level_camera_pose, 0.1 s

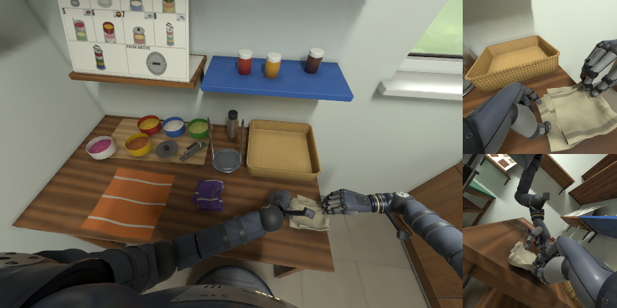R 352 656 244, -59 80 7, -80 -59 10, 0, tips 15 36 125, 22 50 125, 4 53 126, -12 47 122, -27 49 110. L 227 681 266, 47 88 -4, -12 2 -99, 26, tips 16 -19 124, 15 -75 125, 6 -44 74, -10 -40 66, -22 -39 60. Base. Head 8 52. Camera 696, 0 79 62, 100 0 0
R588664311441580507420441510000t500500500i500500500m500500500r500500500l500500500 L557670317547588496488502401026t500500500i500500500m500500500r500500500l500500500 B500500500 E500500

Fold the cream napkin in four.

R586660311442581507419442509000t501520494i498492496m501494497 L557670317546588496488502401027t499501500i500499500r500500501 E501500
